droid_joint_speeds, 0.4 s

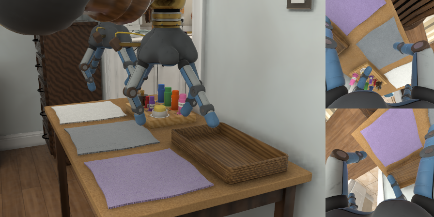R joints 78 58 -106 128 56 -98 42, 479 -295 189, -1 0 -100, 98 18 0, 94, tips 0 -63 179, 145 0 158, 0 50 179, -146 0 157. L joints 43 60 -105 125 57 -96 95, 467 64 188, 0 0 -100, -98 -18 0, 97, tips 0 65 179, 146 0 158, 0 -52 179, -146 0 158. Torso joints 505. Base. Camera 162 -975 408, 40 88 -27, 91 -41 0

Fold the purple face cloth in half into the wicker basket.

[0.00, 0.00, 0.00, 0.00, 0.00, 0.00, 0.00, 0.66, 0.000, 0.036, 0.000, 0.000, 0.000, 0.000, 0.000, -0.016, 0.000, 0.000, 0.000, 0.000, 0.00, 0.00, 0.00, 0.00, 0.00, 0.00, 0.00, 0.66, 0.000, -0.037, 0.000, 0.000, 0.000, 0.000, 0.000, 0.019, 0.000, 0.000, 0.000, 0.000, 0.000, 0.000, 0.000, 0.000]
